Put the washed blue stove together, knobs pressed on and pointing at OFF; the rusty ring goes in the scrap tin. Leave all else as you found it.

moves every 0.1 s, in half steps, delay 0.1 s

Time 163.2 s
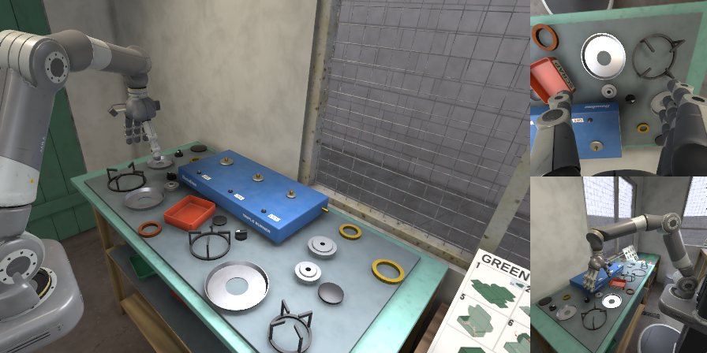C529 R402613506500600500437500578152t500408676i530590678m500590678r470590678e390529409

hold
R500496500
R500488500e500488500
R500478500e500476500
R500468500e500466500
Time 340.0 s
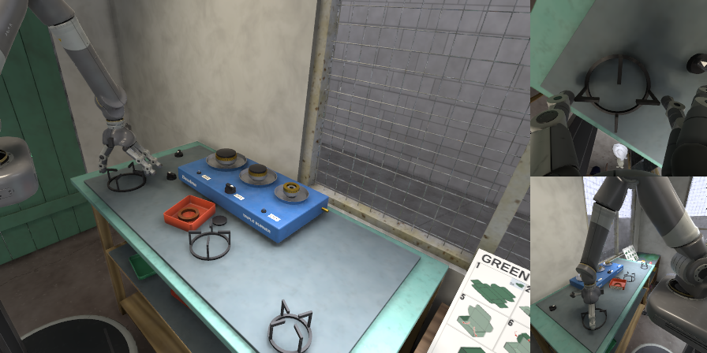C529 R373646519501600500600499493152t500411676i530625657m500587678r470624657e348490478

R498502499
hold
R500500500
Rt500505500m500496500
Rt500506500m500495500
Rm500495500
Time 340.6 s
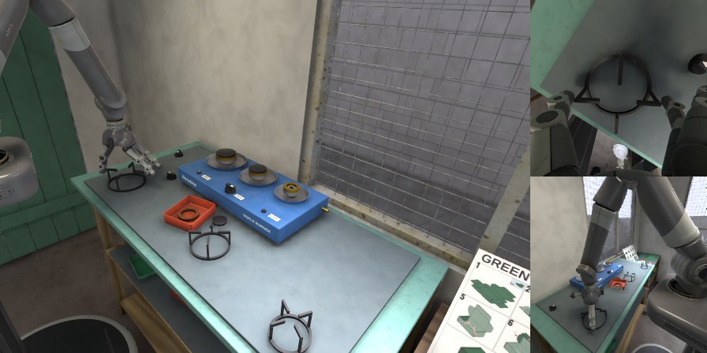C529 R373646519501600500600499493148t500413676i530625657m500584678r470624657e349490479

Rt500504500m500496500
Rt500498500m500495500
Rt500503502i500499501m500493502r500499501
Rt500509503i500495504m500485503r500493506
Rt500515504i500491507m500479504
R500498500i500492507r500492506
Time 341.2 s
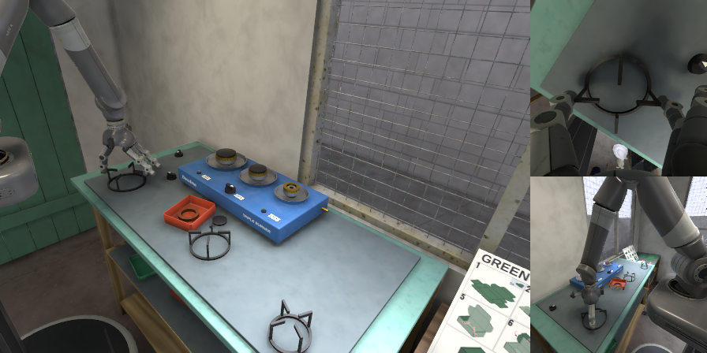C529 R373646519501600500600499493140t500416676i530621660m500580678r470621660e349490479

R500488500t500515503i500492506m500478503r500492506
R503474499i500492506r500492506
R507454500i500492505r500492505
R519436504500496500500t500513502i500492505r500492505
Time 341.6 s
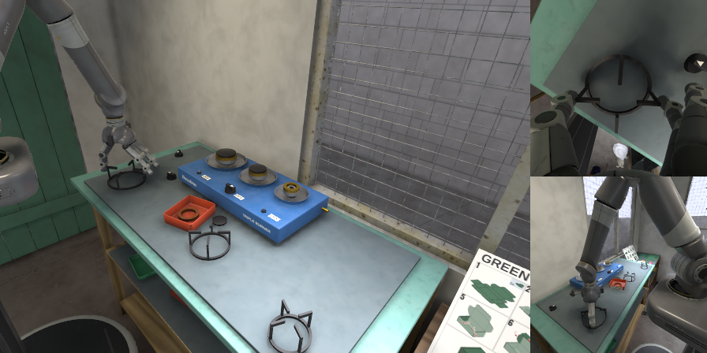C529 R373642519501600500600499493139t500418677i530611668m500580678r470612667e348489477

R543432508500492500500i500492505m500477504r500492505
R570434512500490500500t500513503i500492505r500492505
R589446515500488500500r500492504
R598458517500486500500
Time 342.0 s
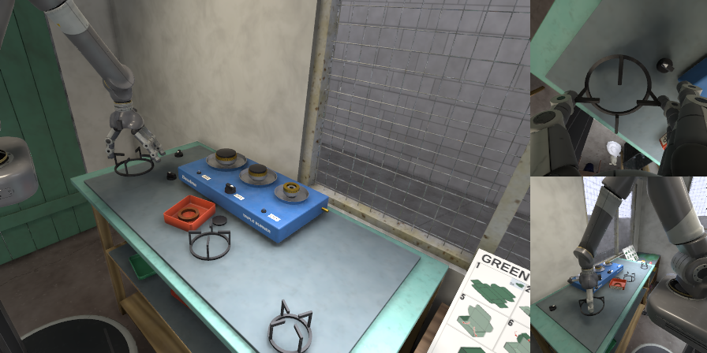C529 R385628522501600500600499500139t500417676i530602673m500579679r470602673e349483469

R600470518498484499500
R603472520498484499500m500479503r500496501
R604474518500484500500
R602474517501484498500
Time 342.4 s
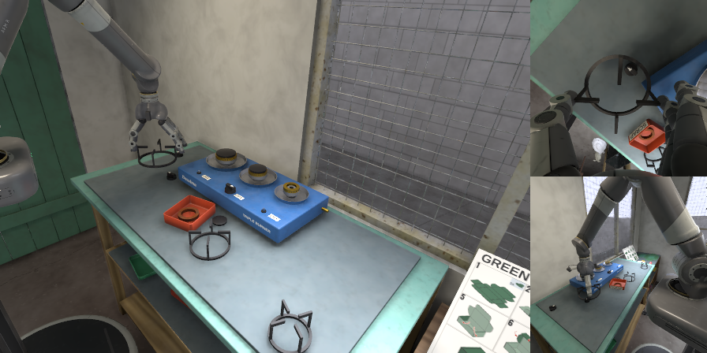C529 R407621526501600500599499512139t500417676i530600675m500579679r470595676e358486469

R602474517501486498500
R601472519500486500500
R602472517500484500500
R602474517501484498500
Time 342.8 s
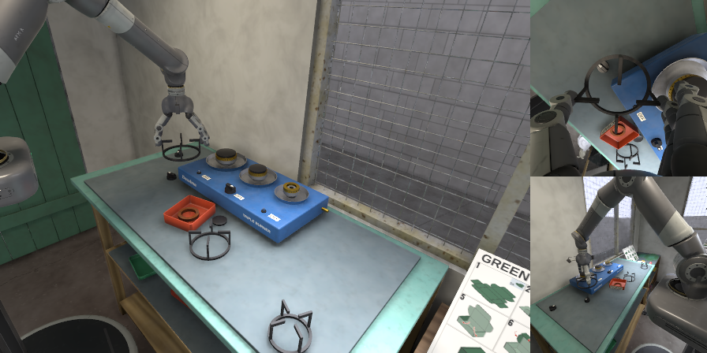C529 R430615530500600500597500524139t500417676i530600675m500579679r470594676e369492471

R602474517501484498500
R602474517501484498500
R601478519501486498500
R597486518501486498500
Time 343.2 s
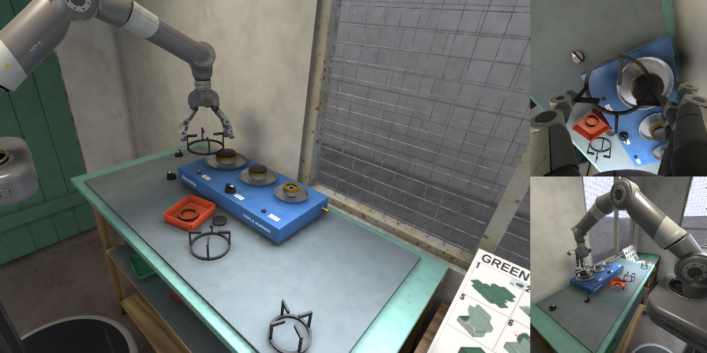C529 R453610533501600500593500536139t500417676i530600675m500579679r470594676e381502474

R580502514501488498500
R561514510501490498500
R534518507
R515516503
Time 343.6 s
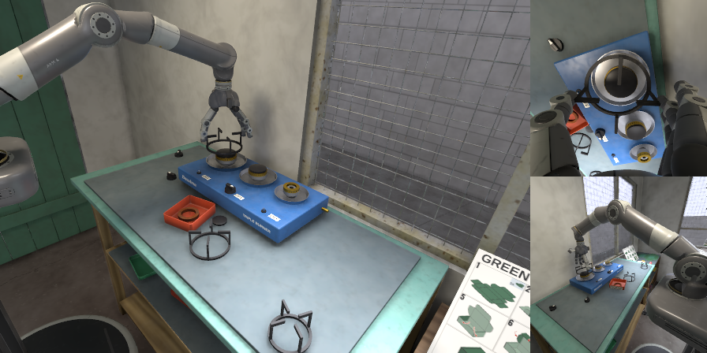C529 R469612536500600500590500544139t500417676i530600675m500579679r470594676e393516477

R503508499
R500500500
hold
hold
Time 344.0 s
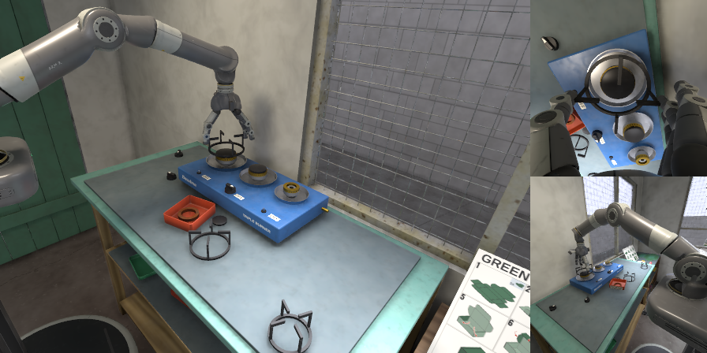C529 R470614536501600500590499544139t500417676i530600675m500579679r470594676e394519477

hold
R500514500
R498532499
R497544501
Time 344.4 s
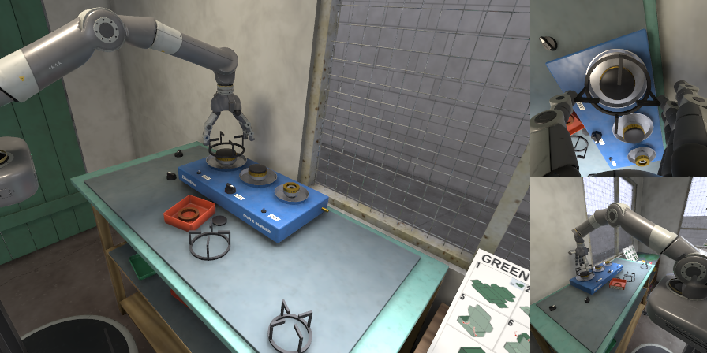C529 R470616536501600500590499544139t500417676i530600675m500579679r470594676e395519477

R499542502
R500536500
R501528498
R499520497
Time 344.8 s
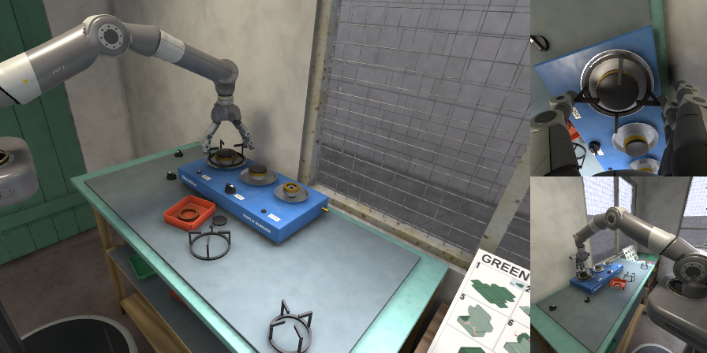C529 R470625537501600500590499544139t500417676i530600675m500579679r470594676e396523478

R498514499
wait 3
R500502500t500511503m500484503
Rt500504501m500495501
Rt500499500m500501500
Rt500498500m500502500
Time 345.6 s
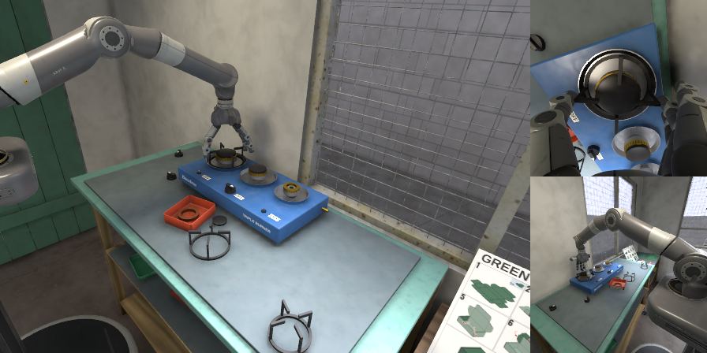C529 R470628536501600500590499544141t500416676i530600675m500580678r470594676e396524479

Rt500497500m500503500
R500498500t500497501m500503501
R500492500i500506497m500504500r500507497
R500484500t500499500i500514491m500503500r500515492
R500472500t500499500r500522488
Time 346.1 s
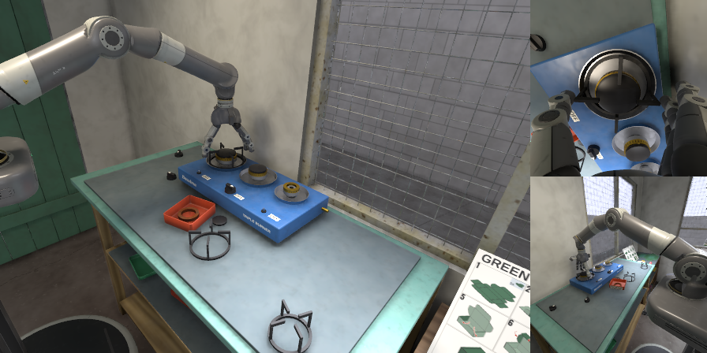C529 R470627536501600500590499544150t500412677i530603673m500585679r470597675e396524479

R500464500i500511492r500519488
R500466500i500512491m500501500r500515489
R500476500i500511491r500509493
Rr500506495
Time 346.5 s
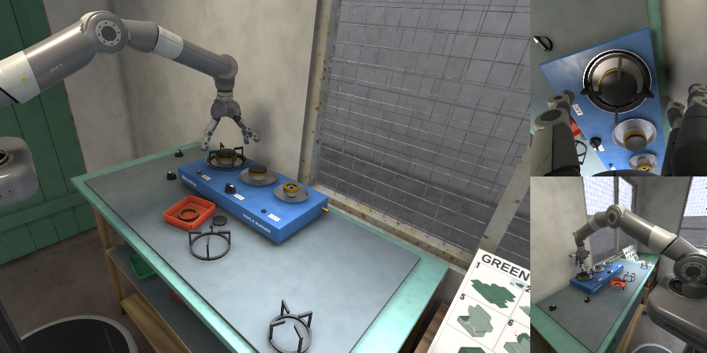C529 R470620537501600501590499544152t500411676i530619662m500587678r470620661e395521478

R501498498
Ri500504496r500501499
hold
R497498501500498500500t500503500i500504497m500496500
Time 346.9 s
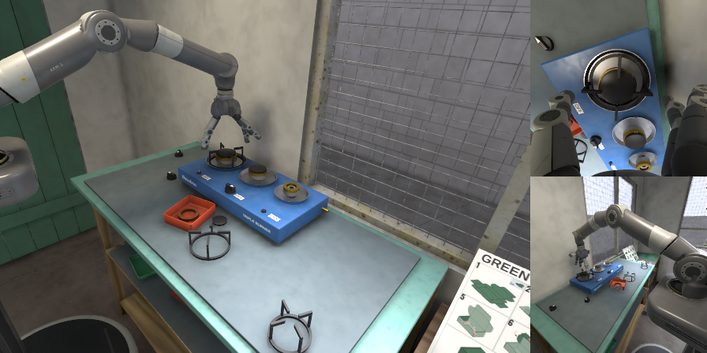C529 R470619536501600500590499544152t500411677i530621660m500587678r470624657e395521478

R486494510500492500500t500511500m500489500
R472488522500486500500t500511499m500489499
R455496537500478500500t500509499m500490499
R443512548500470500500t500506499m500489500
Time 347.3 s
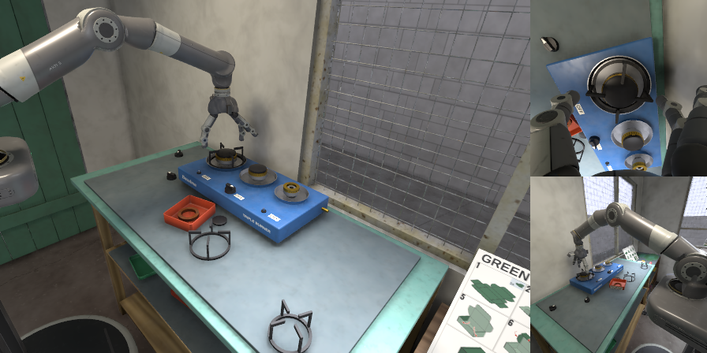C529 R466617540501600501586499551131t500421677i530624657m500576678r470624657e394519478

R438524552500468500500t500506499m500488500
R438526552500468500500t500506500m500488500
R436528551500466500500t500508500m500488500
R435530552500466500500t500508500m500488500
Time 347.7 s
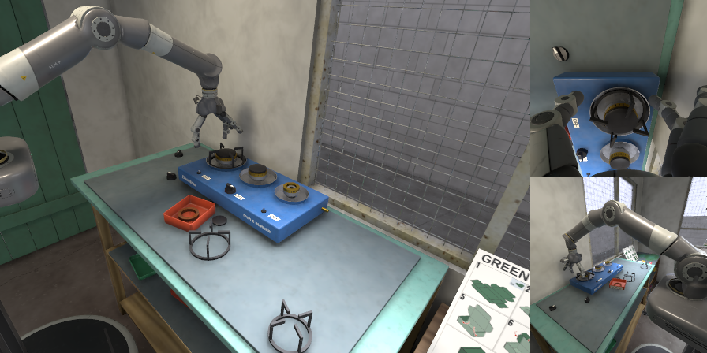C529 R452623551501600501571499571111t500428676i530625657m500562678r470624657e389518482

R435530552500468500500t500509500m500488500
R438530552500468500500t500509500m500488500
R439530550500466500500t500509500m500488500
R436530551502468501500t500509500m500488500
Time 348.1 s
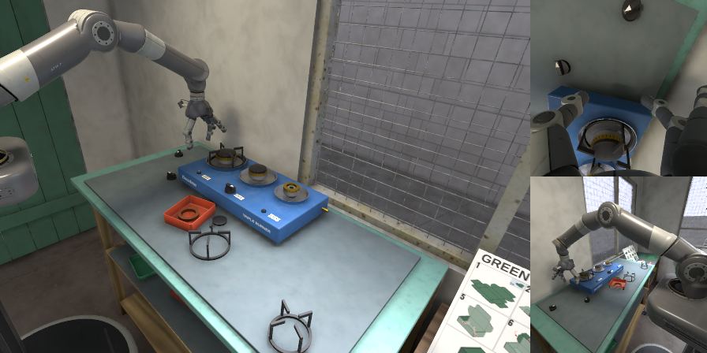C529 R438629563501600501550499586088t500437676i530625657m500548678r470624657e384521488

R436528551502468501500t500510500m500488500
R439528550500468500500t500510500m500490500
R436530553500466500500t500509500m500495500
R438532552500466500500t500511500m500497500
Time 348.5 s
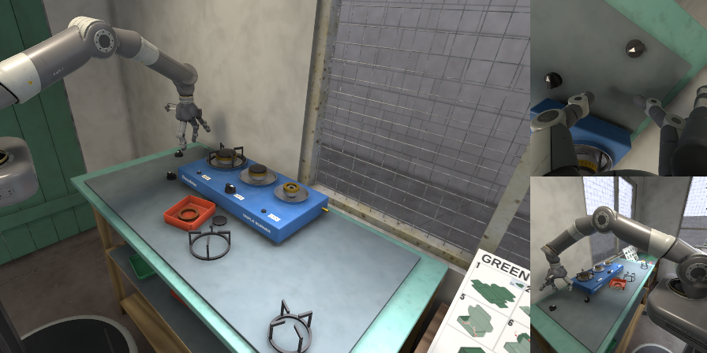C529 R424636574500600501527499596064t500447676i530625657m500535678r470624657e380526494

R439534550501468498500t500512500m500498500
R441536547503470499500t500512500
R456532535502478501500t500501500m500498500
R472526522500486500500t500503499i500498502m500493499r500498502
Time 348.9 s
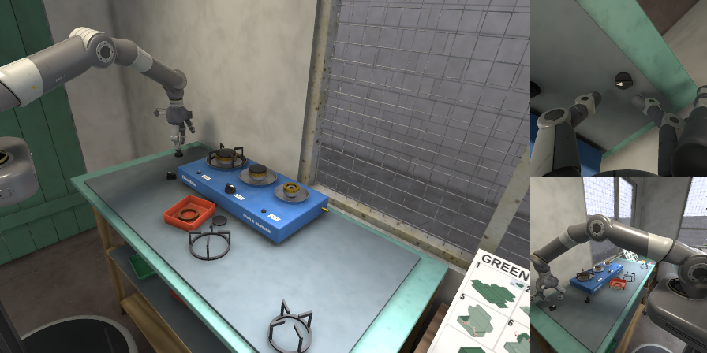C529 R411644585500600501503499600050t500460676i530625657m500533678r470624657e375534501

R489514509t500504500i500500499m500501500r500500499
Rt500505499i500499501m500496499r500499500
R501500498t500509498i500495504m500491497r500496503
Rt500501500i500501499m500501500r500502499
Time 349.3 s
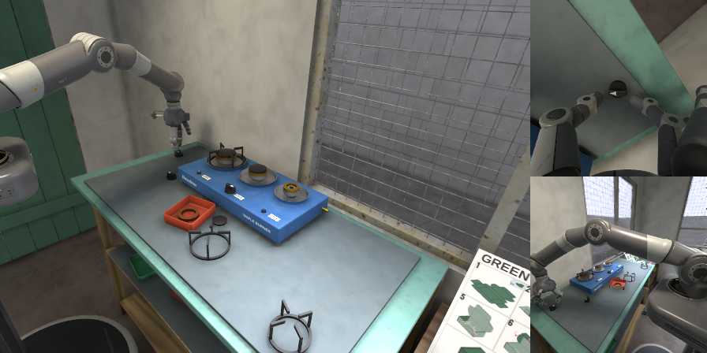C529 R408646587500600501499499600044t500463676i530624657m500529677r470623658e374537503

R500500500t500502500m500505501
Rt500500501
hold
hold
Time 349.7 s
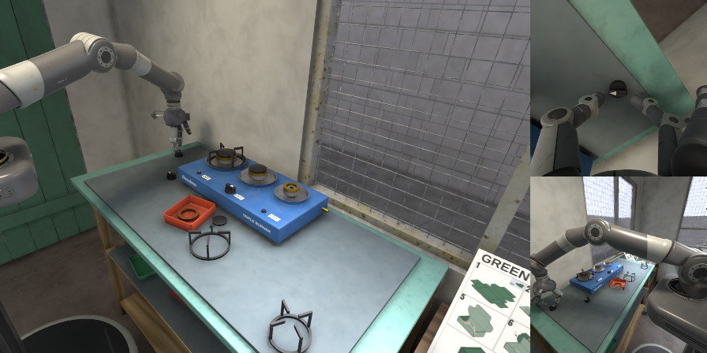C529 R408646587500600501499499600043t500465675i530624657m500531678r470625657e374537503

R500512500
R500524500
R500528500
R500524500502498501500
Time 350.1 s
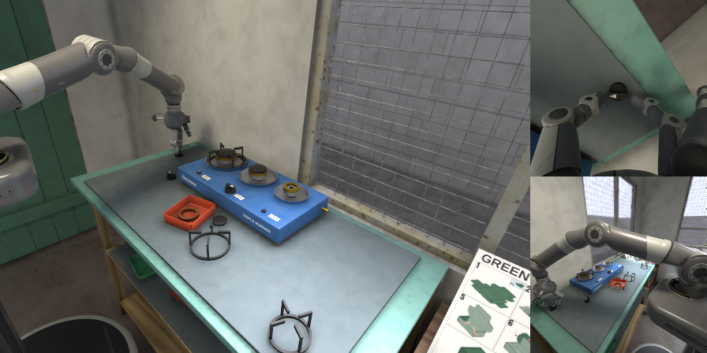C529 R408650587500600501499499600043t500465676i530624657m500532678r470625657e374539503

R500518500
R500512500500500500500
hold
hold
